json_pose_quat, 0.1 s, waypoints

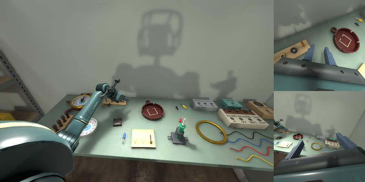R 323 -340 378, 87 48 -7, 47 -80 37, 110. L 601 400 100, 67 -22 -71, -31 -95 1, 34. Base. Head 28 34. Camera 108 42 567, 73 39 -55, 47 -88 0
{"right": {"position": [0.323, -0.340, 0.378], "rotation": [0.040, -0.661, -0.313, -0.681], "gripper": 0.110}, "left": {"position": [0.601, 0.400, 0.100], "rotation": [0.063, 0.913, -0.143, 0.376], "gripper": 0.034}, "base": [0.000, 0.000, 0.000], "head": [0.492, 0.586]}

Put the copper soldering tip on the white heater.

{"right": {"position": [0.323, -0.339, 0.377]}, "left": {"position": [0.617, 0.449, 0.079], "rotation": [0.039, 0.920, -0.093, 0.379]}, "base": [0.000, 0.000, -0.001], "head": [0.481, 0.586]}
